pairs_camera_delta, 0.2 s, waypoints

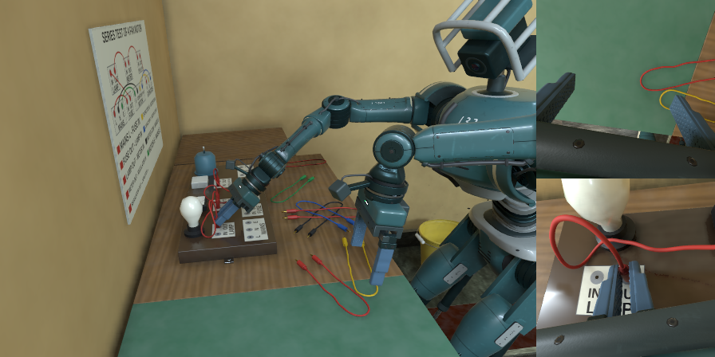R -134 112 1148, -70 71 5, -31 -36 88, 10. L 174 140 741, -14 92 37, -7 -39 92, 110. Base. Camera 595, -5 -92 -38

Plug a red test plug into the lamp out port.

R: position x=+1 y=-2 z=-1 rotation rx=+0.1 ry=+0.2 rz=-0.3 grip=-10 | L: position x=+0 y=+0 z=+0 | base forward=+0 left=+0 turn_left=+0.0
